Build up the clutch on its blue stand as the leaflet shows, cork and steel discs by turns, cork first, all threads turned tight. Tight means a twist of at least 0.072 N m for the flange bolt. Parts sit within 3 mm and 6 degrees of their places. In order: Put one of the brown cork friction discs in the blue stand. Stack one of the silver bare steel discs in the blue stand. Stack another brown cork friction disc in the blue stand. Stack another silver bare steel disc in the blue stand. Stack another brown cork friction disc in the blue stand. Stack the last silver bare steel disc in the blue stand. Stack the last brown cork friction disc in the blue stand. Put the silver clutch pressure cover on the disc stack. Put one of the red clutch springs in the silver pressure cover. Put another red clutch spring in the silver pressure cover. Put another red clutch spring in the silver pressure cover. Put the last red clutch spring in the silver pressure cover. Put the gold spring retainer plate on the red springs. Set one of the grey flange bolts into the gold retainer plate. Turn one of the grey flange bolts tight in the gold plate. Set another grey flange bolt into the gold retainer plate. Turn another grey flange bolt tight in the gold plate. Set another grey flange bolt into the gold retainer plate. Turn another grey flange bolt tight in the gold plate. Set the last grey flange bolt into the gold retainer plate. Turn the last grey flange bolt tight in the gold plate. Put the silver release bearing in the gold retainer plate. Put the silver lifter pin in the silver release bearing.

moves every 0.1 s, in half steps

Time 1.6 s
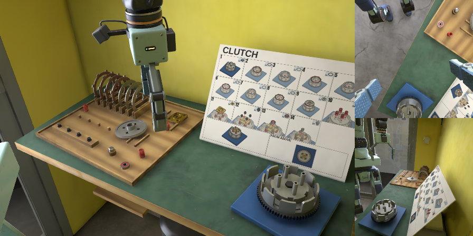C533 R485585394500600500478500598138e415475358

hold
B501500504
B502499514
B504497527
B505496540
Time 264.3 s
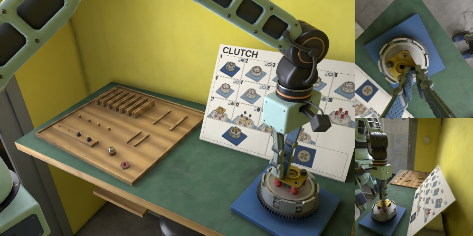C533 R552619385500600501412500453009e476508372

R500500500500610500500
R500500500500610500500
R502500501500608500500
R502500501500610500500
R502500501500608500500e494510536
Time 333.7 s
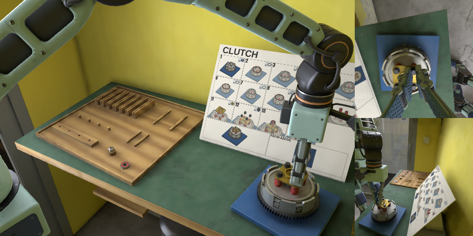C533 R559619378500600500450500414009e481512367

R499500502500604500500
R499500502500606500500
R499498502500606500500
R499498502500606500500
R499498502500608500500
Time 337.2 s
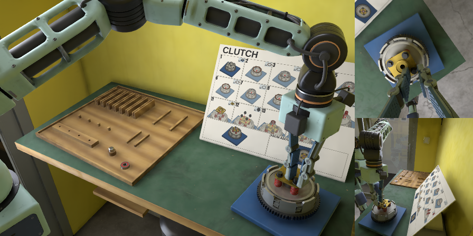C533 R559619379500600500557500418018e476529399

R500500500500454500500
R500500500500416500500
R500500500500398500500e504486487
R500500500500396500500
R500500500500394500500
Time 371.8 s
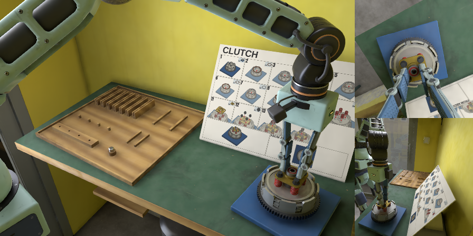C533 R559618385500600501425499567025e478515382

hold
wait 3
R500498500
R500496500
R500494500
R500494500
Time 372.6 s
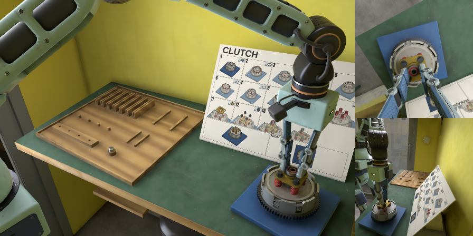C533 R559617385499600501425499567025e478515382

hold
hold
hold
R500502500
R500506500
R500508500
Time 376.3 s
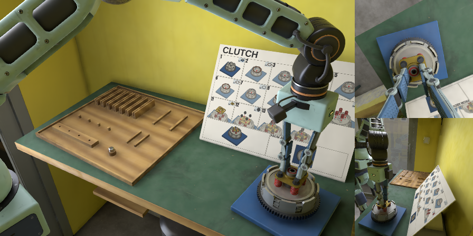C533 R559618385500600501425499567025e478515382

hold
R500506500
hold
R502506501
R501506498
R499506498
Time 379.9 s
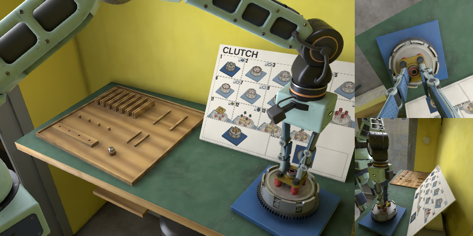C533 R559619385500600500425500567025e478516382

R498506499
R498506501
R499506502
hold
R501506502
hold
R504506501
hold
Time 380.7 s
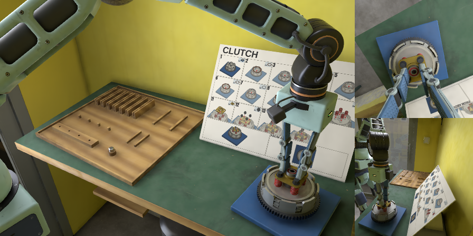C533 R559619385500600500426500567025e478516382

R504506499
R505506497
hold
R503506497
R502506494
R502506494500500500500
R500504494
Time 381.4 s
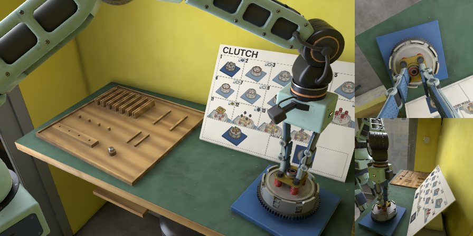C533 R559619385500600501425499566025e478516382

R498506493
R497506495
R495506494
R495506496
hold
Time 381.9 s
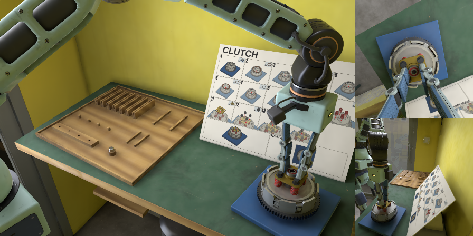C533 R559619385500600501425500566025e478515382

R494506498
R494506500
R496508501
R495508503
R497508503
R499506504
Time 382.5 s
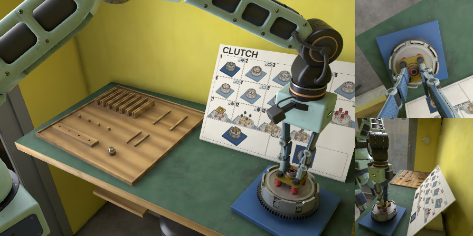C533 R559619385500600500425500567025e478515382

hold
R501508504
R503506505
R503506503
R504506501
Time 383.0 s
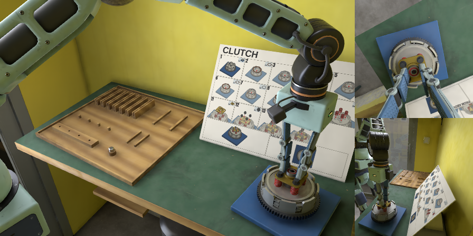C533 R559619385499600500425500567025e478516382

R506506502
R506506500
R505506497
R503506497
hold
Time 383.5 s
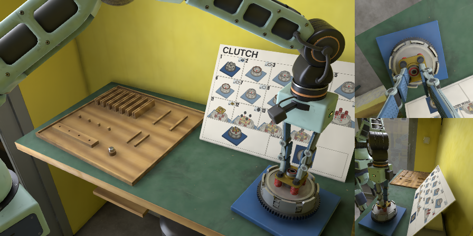C533 R559619385500600500425499566025e478516382

hold
R501504496
R499506496
hold
R501506498
R499506498
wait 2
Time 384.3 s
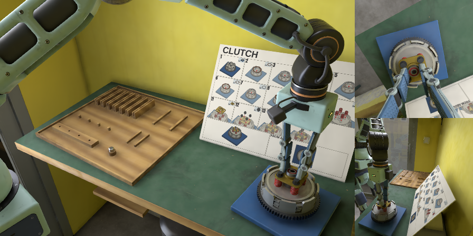C533 R559619385500600501425500567025e478516382

R501506498500504500500
R499506498
R499506498499498502500
R498506499499494502500
R499506498498494499500
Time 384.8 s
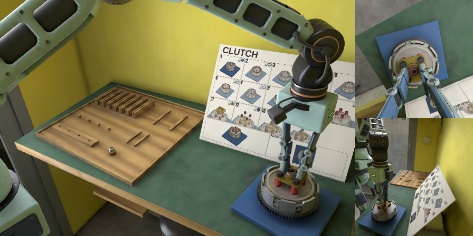C533 R559619385500600501425500566025e478516382

R501506498500500500500
R500506500499506502500
R499506498
hold
R499506498500496500500
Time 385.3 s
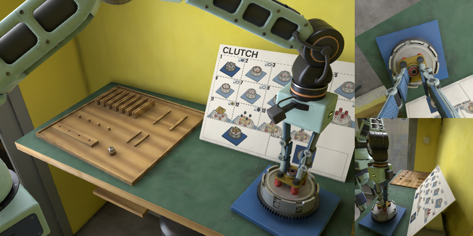C533 R559619385500600500426500567025e478516382

R498506499500494500500
R497508497
R496506499499504502500
R498506499499508502500
R498508499499504502500
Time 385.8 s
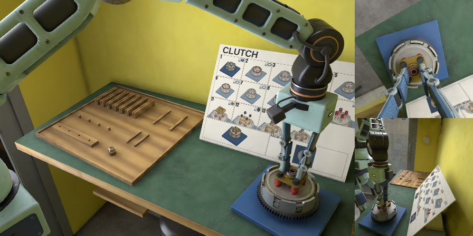C533 R559619385500600500427500568025e478515382

R496508499500496500500
R498506501500492500500
hold
R499508502499502502500
R500506500499508502500
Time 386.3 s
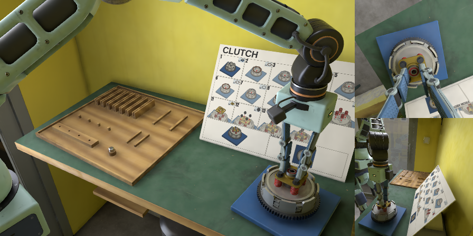C533 R559619385500600500425500567025e478516382

hold
R502508501500498500500
R502506501500492500500
R501506498
R501506498500500500500
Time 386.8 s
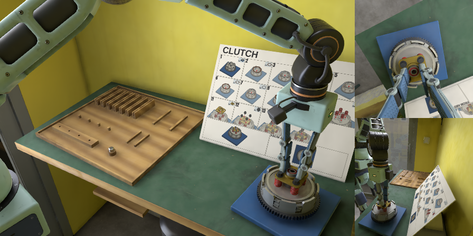C533 R559619385500600500424500565025e478516381

R502506499500506500500
R501506498500506500500
R499506498500500500500
R497506497499494502500
hold
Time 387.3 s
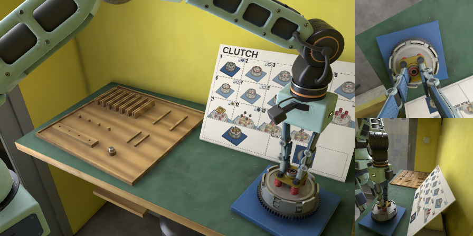C533 R559619385500600501424499565025e478515381

R498506499
R496506499500504500500
R496506501500508500500
R496508501499504502500
R497508503499496502500
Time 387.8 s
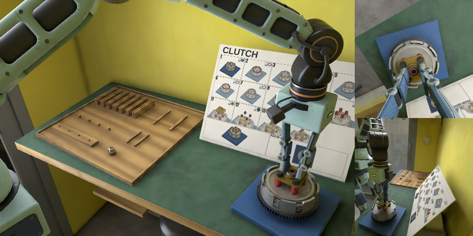C533 R559619385500600500426500567025e478515382

R499508504499492502500
hold
R499506504500502500500
R499506504500508500500
R503506503
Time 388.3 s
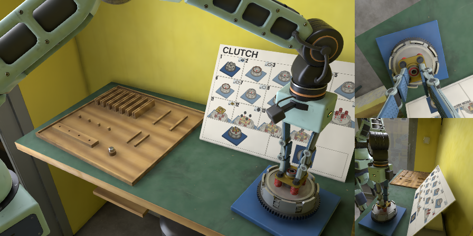C533 R559619385500600500427500568025e478516382

R503506503500496500500
R503506503500492500500
R503506503
R504506501500502500500
R504506499501506498500
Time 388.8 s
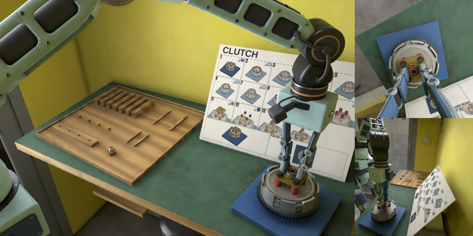C533 R559619385499600500425500567025e478516382

R502506499
R502506499500500500500
R503506497500494500500
R501506496500494500500
R499504496500500500500
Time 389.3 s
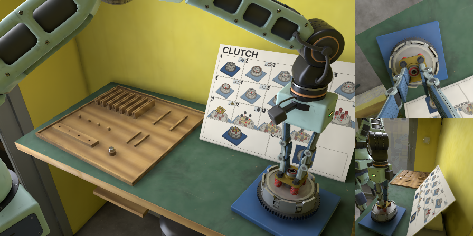C533 R559619385500600501424499565025e478516381

R499506496500506500500
R499506496500506500500
R497506497498500501500
R495506496498494501500
R495506496499494502500
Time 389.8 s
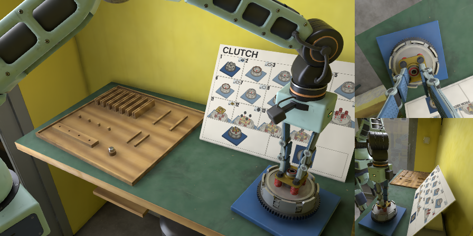C533 R559619385500600500424500565025e478515381

R494506498
R494506498499506502500
R494508500499508502500
hold
R493508502499496502500
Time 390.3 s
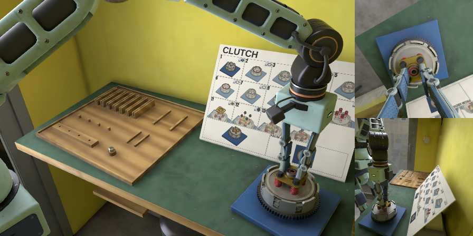C533 R559619385500600501426500567025e478515381

R495508503499492502500
hold
R497508503499502502500
R497508503499508502500
R498506501
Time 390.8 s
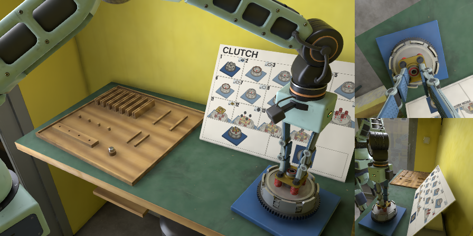C533 R559619385500600500426500568025e478515381

R498508501500498500500
R499508504500492500500
R498506501
R498506501499500502500
R499508502499506502500
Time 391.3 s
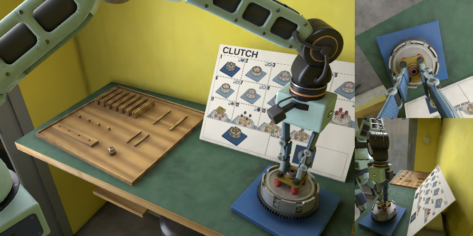C533 R559619385500600500425500566025e478515381

R498508501500506500500
R498506501500500500500
R499506502500494500500
R500506500499494502500
R498508499500500500500
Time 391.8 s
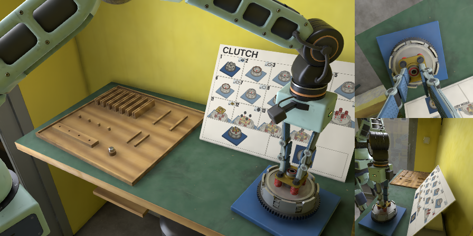C533 R559619385500600500424500565025e478515381

R498506501500506500500
hold
R499508502
R499506502500496500500
R499506502500494500500
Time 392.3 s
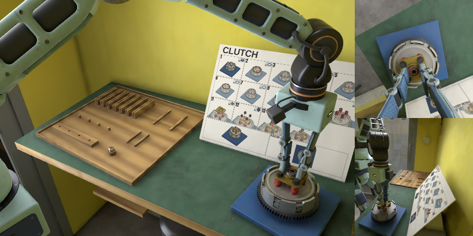C533 R559619385500600500425500566025e478515381

hold
R501508502499502502500
hold
R501508502500502500500
hold
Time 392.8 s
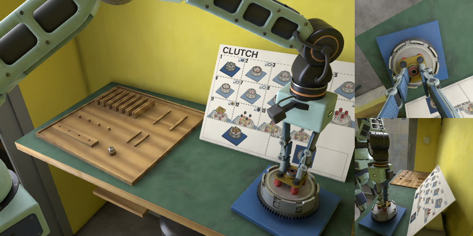C533 R559619385500600500425500567025e478516381

hold
R502502501
hold
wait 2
R500500500
hold
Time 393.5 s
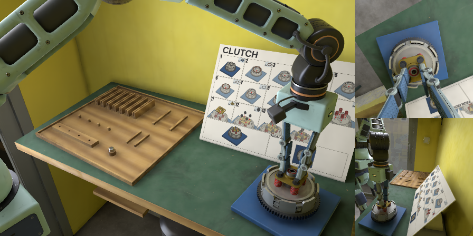C533 R559619385500600500425500567025e478516381

hold
hold
R500500500500500500510
R500500500500500500507
hold
hold
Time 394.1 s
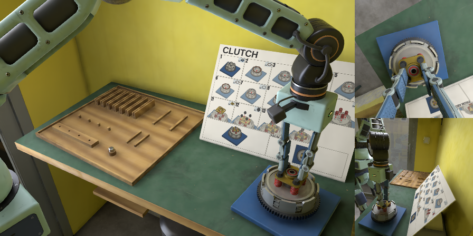C533 R559619385500600500425500567032e478515381

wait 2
R500496500
R497490503500500500497
R487482509500498500500
R471480514
R449484525500496500500
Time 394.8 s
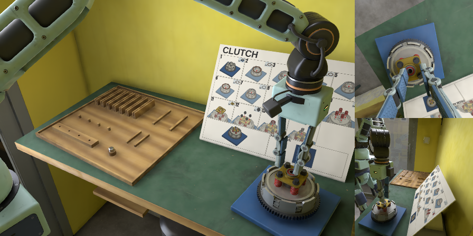C533 R556616387500600500425500566029e475512382

R428492533500494500500
R411502541500492500500
R406508545500490500500
R403512549499490502500
R399514548499492502500
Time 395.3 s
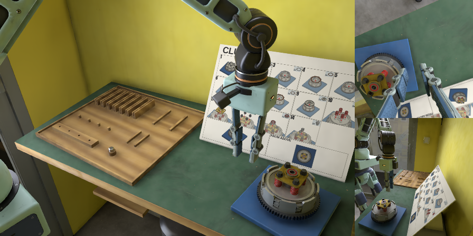C533 R532617398500600500420500560029e459498386

R401512546499492502500
R403512547501492502500
R401512548501492502500e446476515
R401514548499492502500e445478517
R401512548500490500500
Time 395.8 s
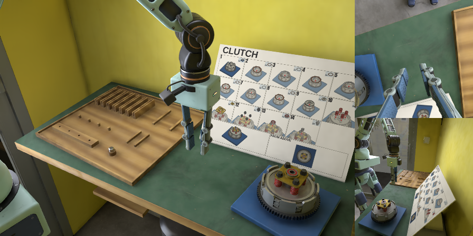C533 R505620411500600501416500554029e444490390

R401514548499490502500
R401512548499492502500
R401514548499492502500
R401512546500492500500
R399512548502492501500
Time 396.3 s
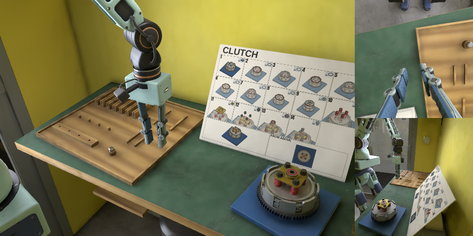C533 R477624424500600500411500547029e431486392

R401512548501490502500
R404514545499490502500
R408520544499492502500
R415524542500494500500
R432532532502496501500
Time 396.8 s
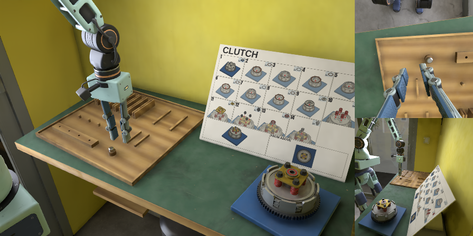C533 R451629436500600500408500540029e420486397

R452534521501496502500
R471528512
R485520508
R495510503
hold
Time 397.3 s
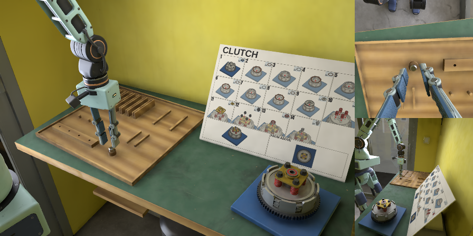C533 R444635439500600500408499538029e419489402

R500500500500500500500
hold
hold
R502502501
R500508500
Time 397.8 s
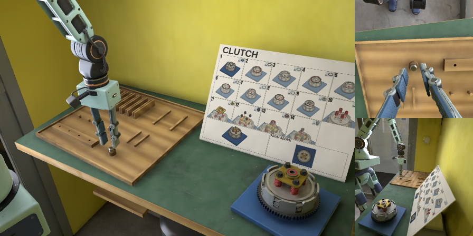C533 R444636439500600500408499538029e419489403

R500514500
R500518500
R502518501e502512515
R500518500
R500512500
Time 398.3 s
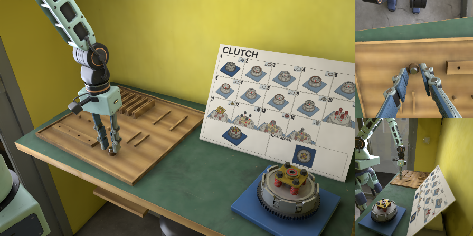C533 R444640439500600500407499538029e420492406

R500506500
R500502500
hold
hold
R500500500500500500481
hold
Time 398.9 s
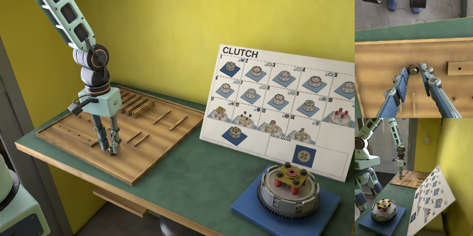C533 R444641439500600500407499538025e420493407

hold
hold
hold
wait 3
R500498500
R500494500
